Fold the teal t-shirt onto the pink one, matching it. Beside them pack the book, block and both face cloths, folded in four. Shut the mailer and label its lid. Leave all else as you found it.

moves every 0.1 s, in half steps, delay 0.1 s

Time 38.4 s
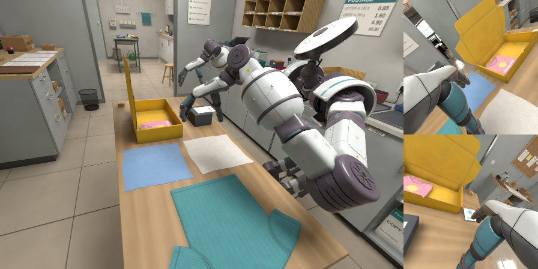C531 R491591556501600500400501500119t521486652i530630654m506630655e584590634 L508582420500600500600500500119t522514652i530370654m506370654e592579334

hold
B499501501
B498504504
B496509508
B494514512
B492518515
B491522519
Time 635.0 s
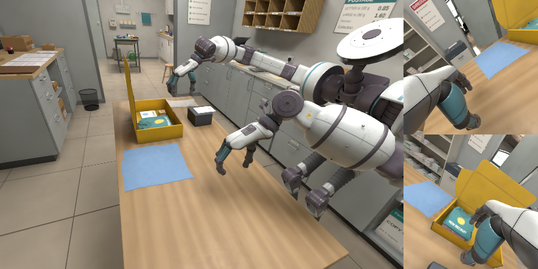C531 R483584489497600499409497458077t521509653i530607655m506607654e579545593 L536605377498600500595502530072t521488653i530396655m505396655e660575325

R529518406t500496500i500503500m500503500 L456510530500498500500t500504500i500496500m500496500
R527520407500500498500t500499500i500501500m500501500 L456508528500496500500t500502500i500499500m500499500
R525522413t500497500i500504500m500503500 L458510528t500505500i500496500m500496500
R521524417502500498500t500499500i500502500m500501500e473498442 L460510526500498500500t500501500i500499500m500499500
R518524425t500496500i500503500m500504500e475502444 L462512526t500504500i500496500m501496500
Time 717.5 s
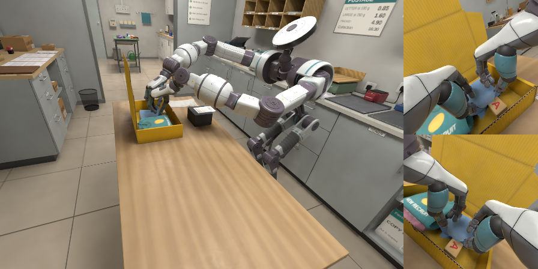C531 R440613520502598480419490443014t521541653i530575655m506575654e518540643 L448614501487598515598510519013t521458653i530425655m506425655e585585452

R504482502t500497500i500503500m500503500 L506482500500500494500t500504500i500496500m500496500
R504474504t500499500i500501500m500501500 L504474502t500502500i500499500m500499500
R504464504t500496500i500504500m500504500 L504462502t500504500i500496500m500496500
R504460502502500498500t500493500i500507500m500507500 L506460502t500507500i500494500m500493500
R502474500t500490500i500509500m500510500 L504474500t500510500i500491500m500490500
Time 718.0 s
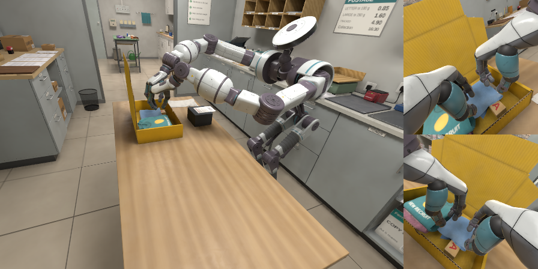C531 R441607521504598482418493443023t521536654i530580655m506580654e519537644 L449607501490598516598507519023t521463653i530420655m506421655e584582453

R500492500t500491500i500509500m500509500 Lt500510500i500491500m500491500
hold
L498500500
Li500499500
hold
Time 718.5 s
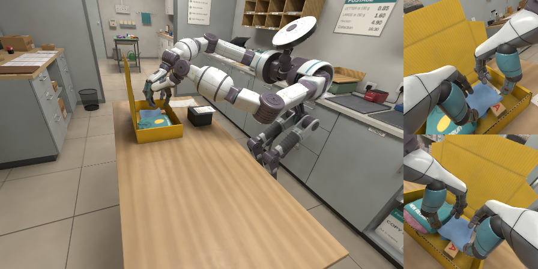C531 R441605521505598483418494442044t521526654i530590655m506590654e519536643 L450605501490598516598507519044t521474653i530410655m505410655e584581453

R502500500
R502500500 L500498502
hold
hold
hold
R512476503498500502500t501498500i500501500m500501500 L512476503t501501500i500498500m500498500e507484490
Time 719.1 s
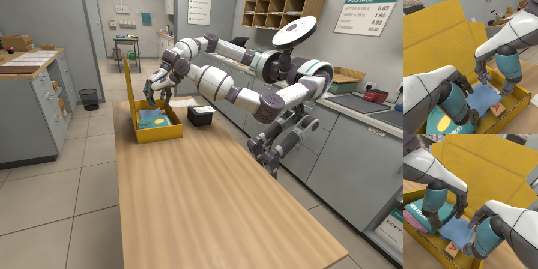C531 R441604521505598483418494442044t521526654i530590655m506590654e519535643 L450604502490598516598507519044t521474653i530410655m505410655e584580453

R526452505496500504500t501499500i500501500 L526454505500500504500
R536442508496500506500t500497500i500502500m500502500 L536442508500500506500t500502500i500498500m500497500
R540450508498500504500t500499500i500501500m500501500 L540450508500500504500m500499500
R540464506498500504500t500497500i500503500m500503500 L540464508500500504500t500503500i500498500m500498500
R542478506498500504500t500499500i500501500m500501500 L540480508498500504500t500501500i500499500m500499500
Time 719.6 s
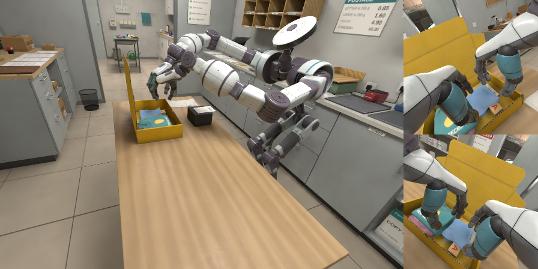C531 R448594523502598480419490443048t521524653i530592655m506592654e522529650 L456594503487598515598510520048t521476653i530408655m505407655e587577448

R546492509498500504500t500497500i500502500m500503500 L546492509498500506500t500503500i500498500m500498500e530502470
R552496509496500504500t500499500i500501500m500501500e512494535 L551496511500500506500t500501500i500499500e534504468
R557500511496500504500t500497500i500502500m500502500e512498539 L557500511500502506500t500503500i500498500m500498500
R561500512496500506500t500499500i500501500e514494539 L559500511500502506500t500501500
R565504512498500506500t500497500i500502500m500502500e514496539 L563502512500500504500t500502500i500498500m500498500
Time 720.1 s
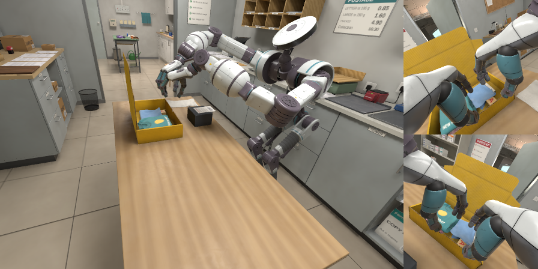C531 R461591525497597477419484444053t521521653i530595655m506595655e526525659 L469591506480597514597517519053t521479653i530405655m505405655e596578440

R569502512498498504500t500499500i500501500m500501500 L569502514500500504500
R573502514496498504500t500498500i500502500m500502500 L573502514498500506500t500502500i500498500m500498500
R579502515496500504500m500501500 L577502512498500506500i500499500m500499500
R583502515498500504500t500498500i500502500m500502500 L583502515500500504500t500502500i500498500m500498500e548508469
R587502515498500504500i500501500m500501500 L587502515500500504500m500499500e550500467
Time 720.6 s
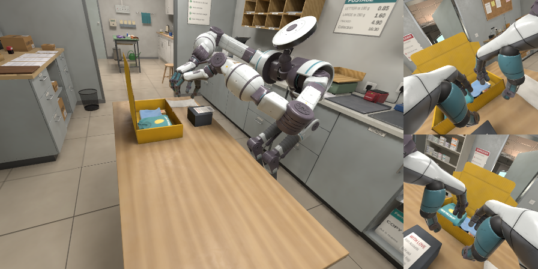C531 R480591528491596473420477444058t521519653i530597655m506597655e530525669 L488591509474596513595523519058t521481653i530403655m505402655e608582431

R591504517496500504500t500498500i500502500m500502500 L591504515498502506500t501502500i500498500m501498500
R595506517498498504500m500501500e510510531 L595504517498502506500m501499500
R599504518498498504500t500498500i500502500m500502500e509510525 L599502518500500504500t500502500i500498500m500498500
R595504517498500504500e507508518 L595504515500500504500t500502500
R561504512i500501500 L562504510
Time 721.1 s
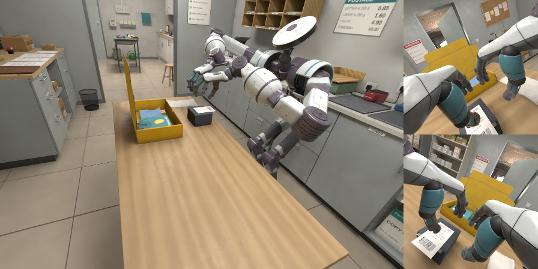C531 R505591532486594469422471445062t521517653i530599655m506600655e533527678 L514591513468594512594530519063t521483653i530401655m506400655e622583423

R520504501500500500500
R496504498
hold
hold
L502498500
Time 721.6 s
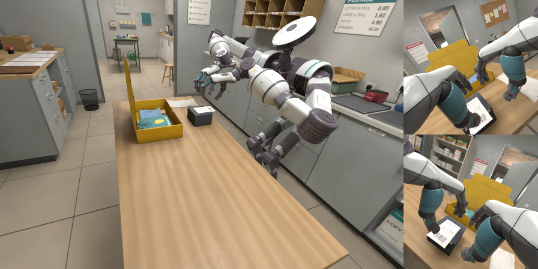C531 R513592534485594468422469446064t521516653i530600655m506601655e533528679 L521592514467594512593531519065t521485653i530400655m506399655e626584421

R502498500 B500499500
B500495500
B500490500
B500485500
B500480500
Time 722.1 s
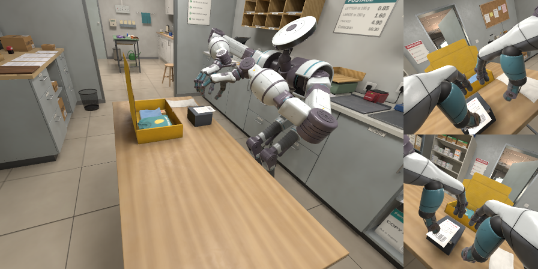C531 R512592535485594469422470445064t521516653i530600655m506601655e532528681 L521592516467594512593530519065t521485653i530400655m506399655e625584423

B500476500
B500472500
B500469500
B499467500
B499465500
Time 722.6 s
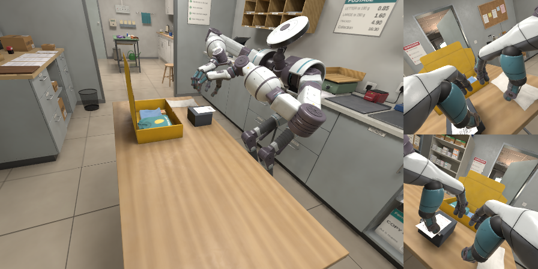C531 R508592546485594469422470445064t521516653i530600655m506601655e527528694 L516592527467594512593531519065t521485653i530400655m506399655e620584435

B500464501
B500463501
B500463500
B500464500
B500466500
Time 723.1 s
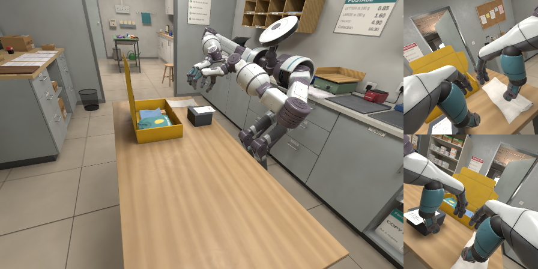C531 R500592564485594469422470445064t521516653i530600655m506601655e519528712 L508592545467594512593530519065t521485653i530400655m506399655e613584453

B500469500
B500472500
B499475500
B499479500
B500484500
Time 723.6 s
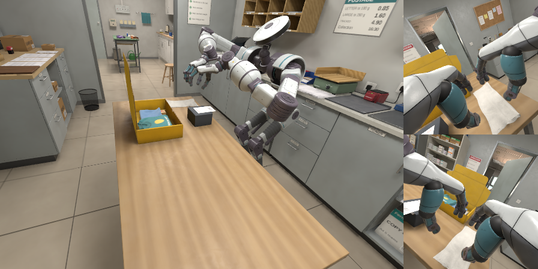C531 R493592581485594468422470445064t521516653i530600655m506601655e513528727 L501592562467594512593530519065t521485653i530400655m506399655e606584468

B500489500
B500494500
L502500496500500500500
L502500498
hold
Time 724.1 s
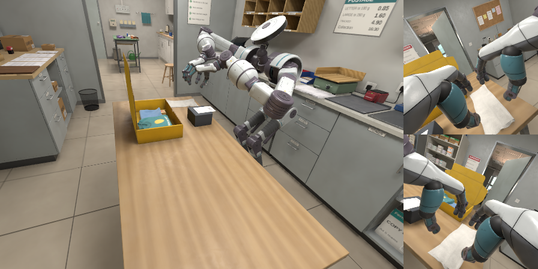C531 R491592586485594468422470445064t521516653i530600655m506601655e511528732 L499592567467594511593530519065t521485653i530400655m506399655e604584473

hold
hold
R506528502 L504528504
R512556505t501501500i500499500m500499500 L510556505t500499500m500501500
R514566505 L512566505
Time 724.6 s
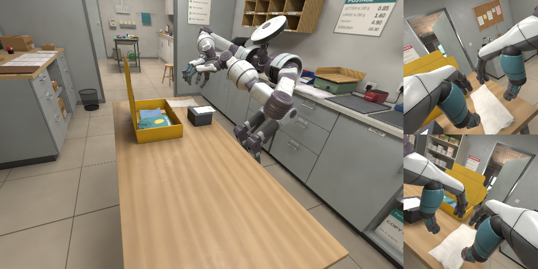C531 R491594586485594469422469445064t521516653i530600655m506601655e511529731 L500594567467594511593531519065t521485653i530400655m506399655e604585473

R512562505498500502500 L512562507i500501500e518530499
R512556505t500501500m500499500 L512556507e516526499
R512552505i500499500m500499500 L510552505498500502500e514526501
R510548505t500504500i500497500m500499500 L508550504e514526501
R508546504t500501500i500499500m500498500 L508546504t500498500i500501500m500502500
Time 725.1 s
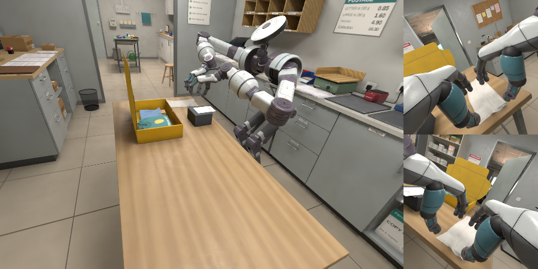C531 R495610587484593468422468446062t521517653i530599655m506599655e507538730 L503610569467594511593531518063t521484653i530400655m506400655e609594473

R508542502498500502500t500503500i500498500 L506542504500500502500t500496500i500502500m500502499
R508540502498500504500t500508499i500494499m500496499 L506540504500500504500t500499500i500501500
R506536502498500504500t500501500i500499500m500499500 L506534502500500504500t500498500i500502500m500502500
R504532500498498504500t500505500i500496500m500497500 L506532500500500504500t500492500i500506500m500503500
R502526500t500498500i500501500m500499500 L502528500t500499500i500501500m500500501
